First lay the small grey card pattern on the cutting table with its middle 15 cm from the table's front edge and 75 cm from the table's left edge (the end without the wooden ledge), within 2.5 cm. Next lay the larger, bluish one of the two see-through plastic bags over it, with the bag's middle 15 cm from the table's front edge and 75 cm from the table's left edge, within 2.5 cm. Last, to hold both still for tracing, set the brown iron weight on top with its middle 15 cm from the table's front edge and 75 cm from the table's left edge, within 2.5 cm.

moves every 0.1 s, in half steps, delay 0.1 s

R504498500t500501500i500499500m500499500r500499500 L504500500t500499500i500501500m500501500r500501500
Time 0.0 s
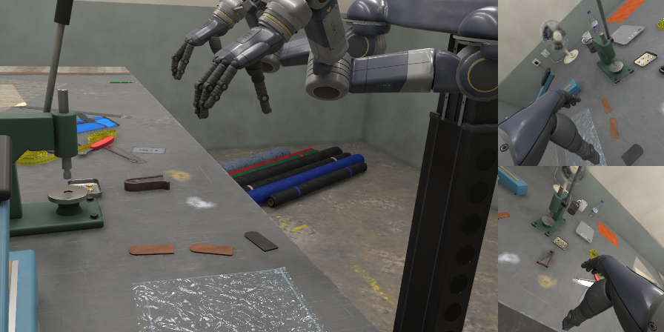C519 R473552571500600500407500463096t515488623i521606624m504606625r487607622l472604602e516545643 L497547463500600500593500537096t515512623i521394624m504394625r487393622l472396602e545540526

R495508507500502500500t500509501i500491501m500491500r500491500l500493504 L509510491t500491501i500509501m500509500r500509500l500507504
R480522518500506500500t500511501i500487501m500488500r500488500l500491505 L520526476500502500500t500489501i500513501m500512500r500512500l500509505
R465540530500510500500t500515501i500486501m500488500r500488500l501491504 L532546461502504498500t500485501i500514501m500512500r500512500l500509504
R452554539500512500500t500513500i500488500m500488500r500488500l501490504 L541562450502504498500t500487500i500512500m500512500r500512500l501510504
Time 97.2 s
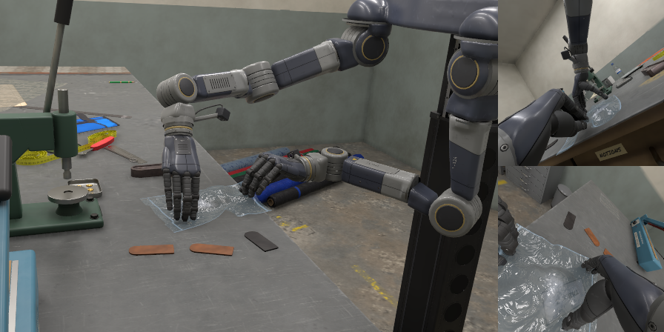C519 R471609505493599508530510405096t515488623i521606624m504607625r487607622l472603603e509557586 L503607523432562460553579531000t512457625i522451625m504448626r488453622l473451609e617606507

R463502494 L467500491
R473502495 L477500494
R488502497 L490498497
hold
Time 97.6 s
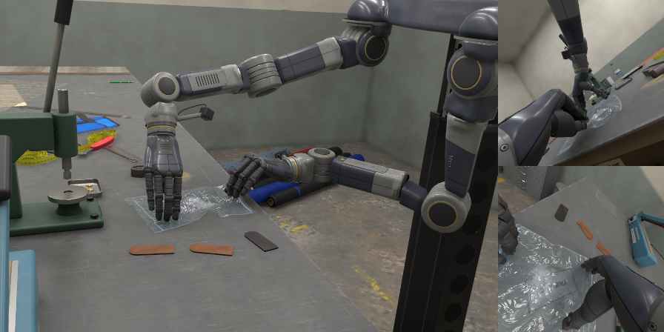C519 R463609503493599508530509405096t515488623i521606624m504606625r487607622l472603603e510551576 L496607521432562461554579531000t512457625i522451625m504448626r488453622l473451609e614605511

hold
hold
hold
hold
Rm500500501
hold
hold
hold
hold
Rm499500500
Rm499501500
hold
hold
hold
hold
Rm499501500
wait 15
Rm498501499
hold
hold
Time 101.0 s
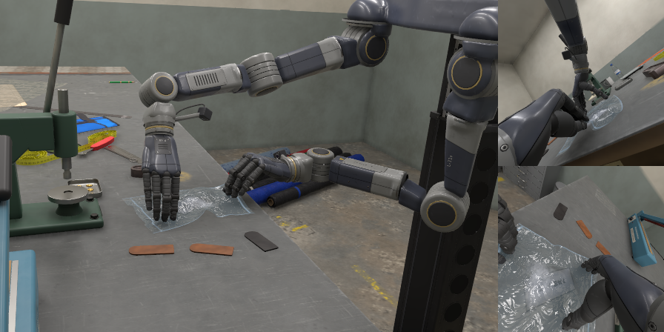C519 R462609503493599508530510405096t515488623i521606624m504607625r487607622l472603603e510550575 L495607521432562461553579531000t512457625i522451625m504448626r488453622l473451609e614605512

Rm499501500
Rm499501501
Rm500501501
hold
hold
hold
hold
hold
Rm500500501
hold
hold
hold
hold
hold
Rm500501500
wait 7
Rm500500499
hold
hold
hold
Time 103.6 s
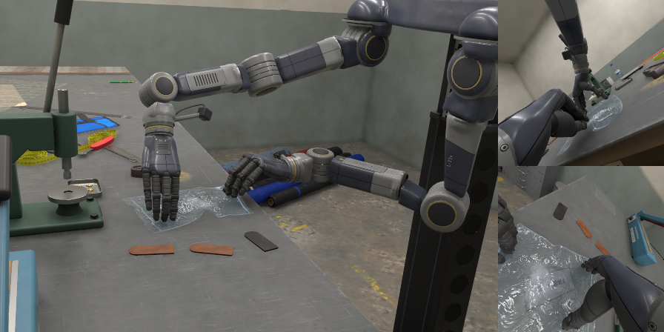C519 R462609503493599508529510405096t515488623i521606624m504607624r487607622l472603603e510550575 L495607521432562461553579531000t512457625i522451625m504448626r488453622l473451609e614605512

Rm500500501
hold
L500498500t504488496i499505498m501503498r500499500l499499500
L500494500t503500499i500493502m500495500r499492500l498492501
L502492500t503514500i500484501m500485500r499482501l498483501
Rm500500501 L502492502t503520500i500480500m500486500r499477501l499480500
L502490502t502520500i499483500m500486500r501486500l501483499
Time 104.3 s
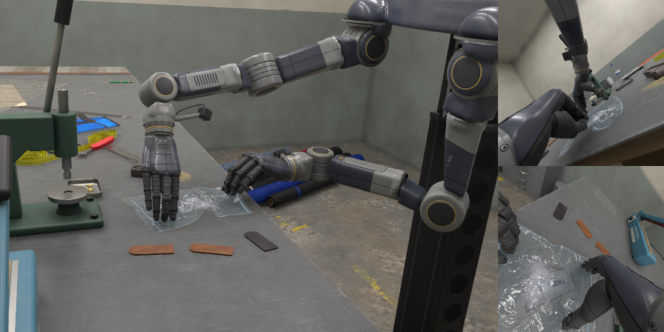C519 R462609503493599508529510405096t515488623i521606624m504607625r487607622l472603603e510550575 L495606521432562461554579531000t514459624i521445627m504443625r487445622l471444610e614605512

L502490500t500511500i500490499r501491499l501491499
L502492500l501495499
L504492502i500499499
L517492504
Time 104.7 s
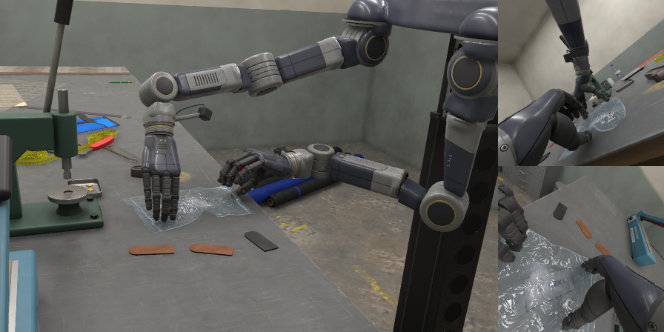C519 R462609503493599508529510405096t515488623i521606624m504606626r487607622l472603603e510550575 L495605521432562461554579531034t515478625i521429626m504429625r488429622l472427609e614605512

L533494511t500499500
L550496517
L566494517500502500500
R502492502 L568488495502504498500
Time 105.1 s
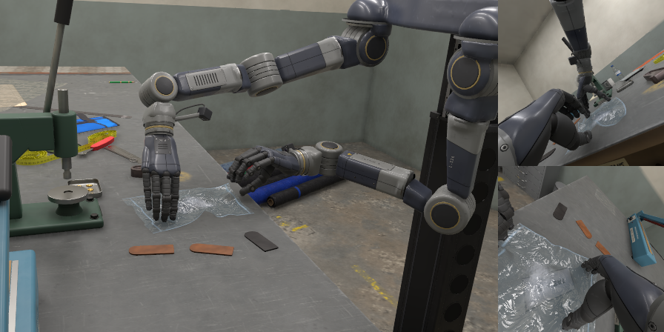C519 R462609503493599508529509405096t515488623i521606624m504606626r487607622l472603603e510550575 L502603523432562461553579531034t515478625i521429625m504429625r488428622l472426609e617606508

R504468502 L556478454502504496500
R501444508498498502500 L544470419503506494500
R495434529495494507500m500500499e481486552 L537468404503508494500
R488444556493494507500e479494570 L534468402503508494500
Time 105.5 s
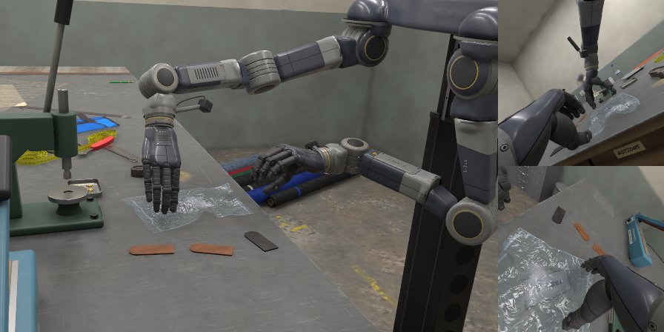C519 R462602503492599507530510405096t515488623i521606624m504607626r487607622l472603603e509549578 L514599515432564465557577530034t515478625i521429625m504429625r488428622l472426609e625604493

R476470585493494507500e484508578 L533466404501508494500
R470490600492494505500e492514581 L531466406501508494500
R468496604492494505500 L531468408503506494500
R468498604493494507500 L528472417504506496500
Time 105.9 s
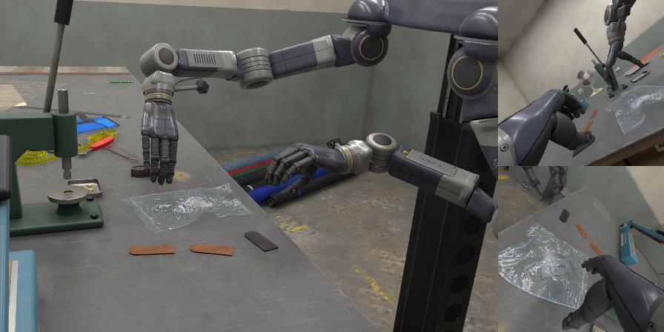C519 R457595520486599501534506406096t515488623i521606624m504607625r487607622l472603603e505550596 L521592493433568471563573527034t515478625i521429625m504429625r488428622l472426609e639597478

R468496604493494507500 L522480437502504498500
R470498604493494507500 L514486462500502498500
R470500600494494505500 L506494483e507488485
R474508583494494505500 L502498498500500500500e499496492
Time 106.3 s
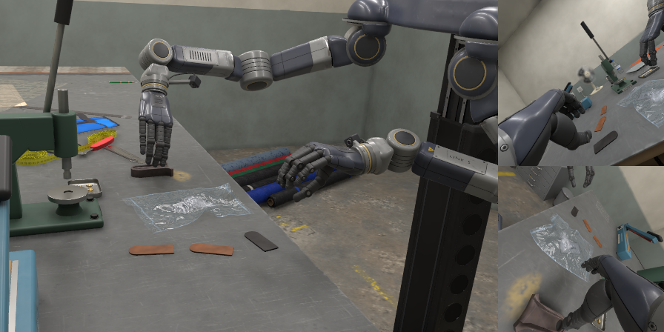C519 R449594542481598495538502408096t515488623i521606624m504607625r487607622l472603603e507554611 L526587479434571474566571526034t515478625i521429625m504429625r488428622l472426609e648590472

R485524552494496505500
R496528522496498504500
R501514506500498502500
R502502500 L504500500
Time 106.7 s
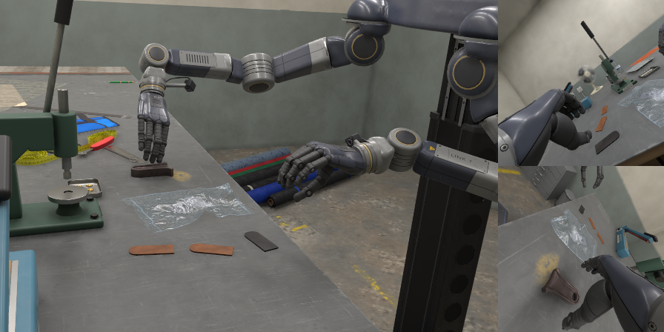C519 R445598555478597490541500409096t515488623i521606624m504607625r487607622l472603603e509556617 L526587479434571474566570526034t515478625i521429625m504429625r488428622l472426609e648590471

R502498500
hold
hold
hold
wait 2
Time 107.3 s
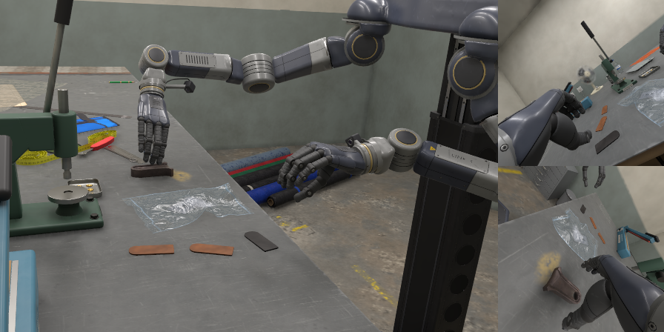C519 R445599555478597490542500409096t515488623i521606624m504607625r487607622l472603603e509556617 L526587479434571474566571526034t515478625i521429625m504429625r488428622l472426609e649589471

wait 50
R502520500505500489500t500511502i500492501m500495500r500496500l500496502
R502542498508500481500t500519502i500484501m500487500r500488500l500490505
R502542498507500487500i500485501m500487501l500490505
R502532500t500513500i500488500m500487500r500489500l500489503
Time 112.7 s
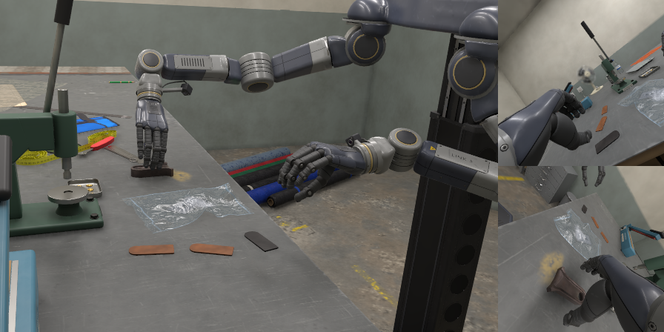C519 R445604555485599493542500409088t515497624i521597625m504601625r488602622l473598606e507555611 L526587479434571474566571526034t515478625i521429625m504429625r488428622l472426609e649589471

R504518502500500500500t500505500i500495500m500488500r500489500l500495502
Rt500505500i500495500m500490500r500489500l500494501
Ri500496500m500495500r500496500l500497500
Rt500504500i500498500m500501500r500496500
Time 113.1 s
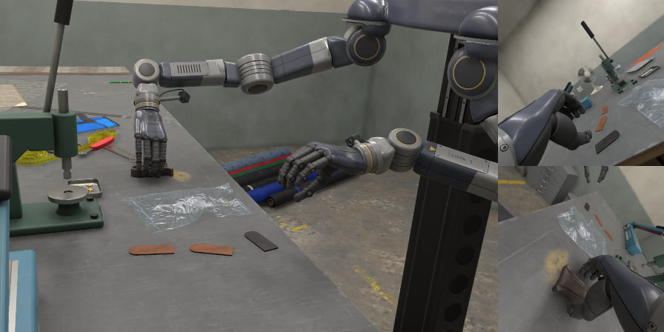C519 R445608555487599494542500409062t515509625i521586625m504585625r488587622l473588609e507555609 L526587479434571474566571526034t515478625i521429625m504429625r488428622l472426609e649589471

Rt500502500i500497500m500497500r500497500l500499500
Rt500504500i500495500m500495500r500495500l500495500
Rm500495500r500495500
Rt500504500i500495500m500495500r500495500
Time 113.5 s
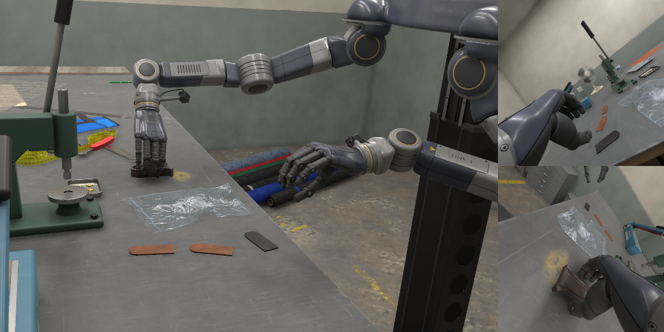C519 R445608555487599494542500409055t515512625i521582625m504582625r488583622l473584609e507555609 L526587479434571474566570526034t515478625i521429625m504429625r488428622l472426609e649589471

Rt500504500i500495500m500495500r500495500l500496500
Rt500504500i500495500m500495500r500495500l500496500
Rt500504500i500495500m500495500r500495500l500496500
Rt500504500i500495500m500495500r500495500l500496500
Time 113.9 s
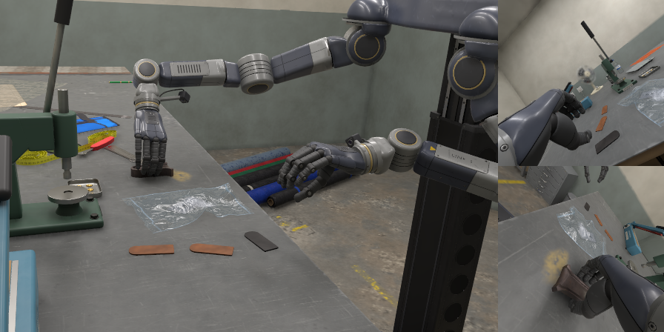C519 R445608555487599494542500409043t515517625i521575625m504576625r488576622l473577609e507555609 L526587479434571474566571526034t515478625i521429625m504429625r488428622l472426609e649589471

Rt500504500i500495500m500495500r500494500l500496500
Rt499504500i500495500m500495500r500494500l500496500
Rt499500500i500495500m500495500r500494500l500495500
Rt500506499i500496499m500498499r500495500l500494500
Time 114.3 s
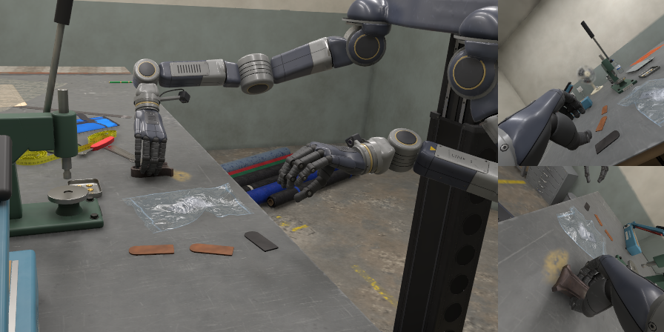C519 R445608555487599494542500409035t515521625i521570626m504570626r488570622l473573609e507555609 L526587479434571474566571526034t515478625i521429625m504429625r488428622l472426609e649589471

Rt502520495i500490497m500496498
Rt503534489i499485495m500494497r500495499
R502496502t503536487i499483495m500492497r500494498
R502482500t503536487i499481494m500491497l500498500
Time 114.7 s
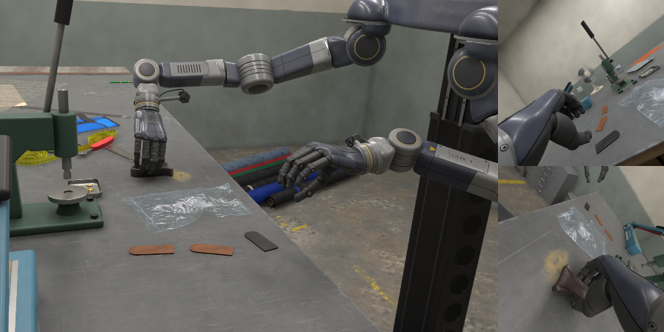C519 R445608555487599494542500409032t516522624i521569625m504569625r487566622l473567609e507555609 L526587479434571474566571526034t515478625i521429625m504429625r488428622l472426609e649589471

R504464498m500490497r501494498e497484508
R513444485t502534488i500480494e495480513
R523434472
R539450448
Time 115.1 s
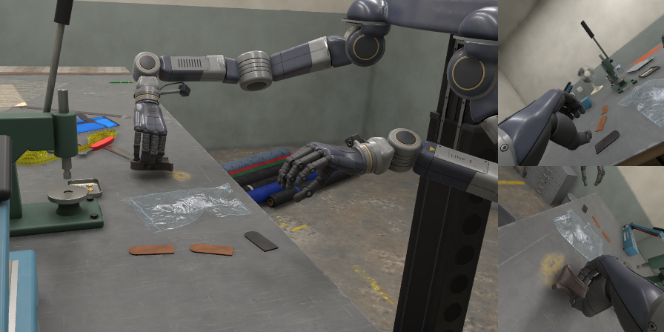C519 R446602554487599494542500409031t517523624i521569625m503568625r488565622l473565609e507553611 L526587479434571474566570526034t515478625i521429625m504429625r488428622l472426609e649590471

R551474428
R556490418
R556496416t500534487m501491497e502512478
R558496416e499508474
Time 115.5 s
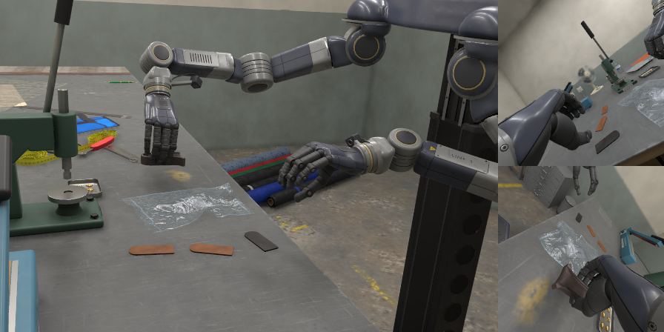C519 R455596539487599495542500409031t517523624i521569625m503568625r488565622l473565609e507555610 L526587479434571474566570526034t515478625i521429625m504429625r488428622l472426609e649589471

R558496418e501508470
R556496418e500504464
R554500420e500502460
R545518433
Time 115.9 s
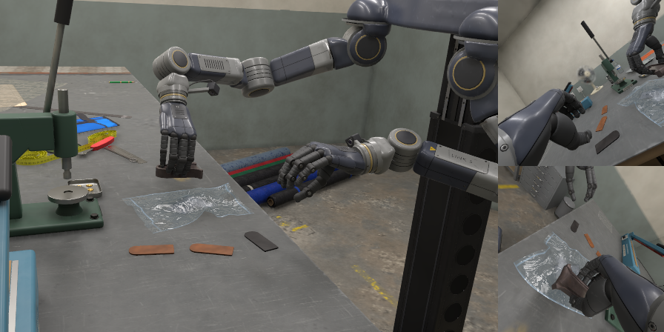C519 R467596520487599495542500409031t517523624i521569625m504568625r488565622l473565609e507557604 L526587479434571474566571526034t515478625i521429625m504429625r488428622l472426609e649590471

R535538452
R520544476
R506538495t499534488
R502526504
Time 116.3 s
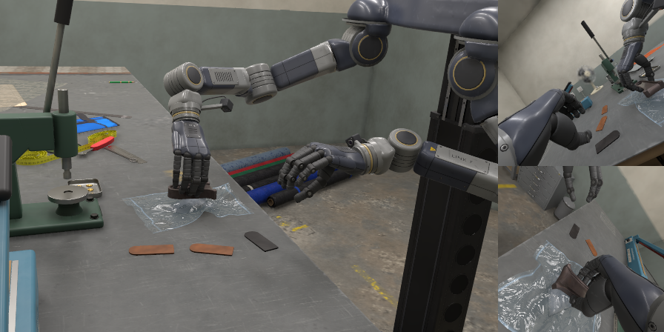C519 R475603509487599495542501409031t517523624i521569626m504568625r488565622l473565609e509561598 L526587479434571474566570526034t515478625i521429625m504429625r488428622l472426609e649590471

R502516504
R502508502
hold
hold
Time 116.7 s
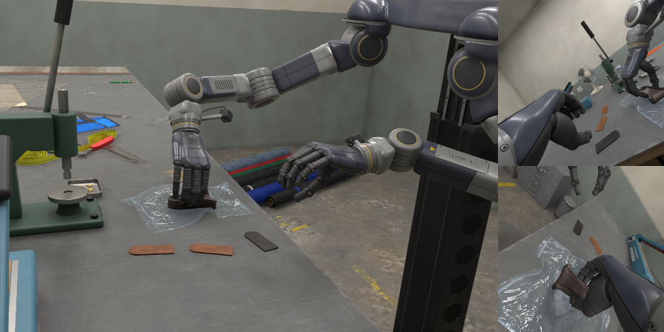C519 R475608509487599494542500409031t516523624i521569625m504569625r488566622l473565609e510563598 L526587479434571474566571526034t515478625i521429625m504429625r488428622l472426609e649590471

hold
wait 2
R502500502t499518495i500490497m500495498r500497499
Rt499500500i500499500m500499500r500499500
Rt500499500i500502500m500502500r500502500l500502500
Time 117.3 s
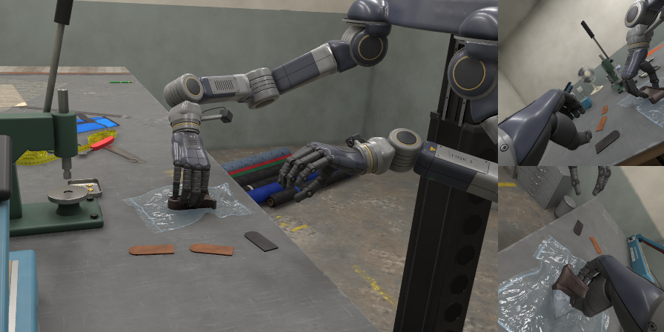C519 R475608509487599494542500409031t516523624i521569625m504569625r488566622l473565609e510563597 L526587479434571474566571526034t515478625i521429625m504429625r488428622l472426609e649590471

Rt500498500i500503500m500503500r500503500l500503500
Rt500498500i500504500m500504500r500505500l500505500
Rt500493500i500507500m500508500r500510500l500512500
Rt499489500i500510500m500510500r500512500l501513500
